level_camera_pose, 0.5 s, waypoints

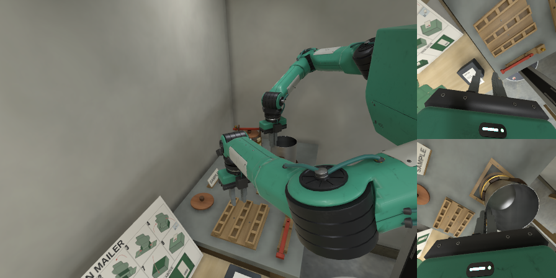R 242 511 926, 2 100 1, 95 -3 31, 4. L 41 519 584, 0 100 -1, 95 1 31, 26. Base. Camera 770, -5 44 90, 99 11 0
R560628481502600501595497531004 L510630396500600499595501531026 B500500500

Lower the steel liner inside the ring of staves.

R560647482503600501595497531000
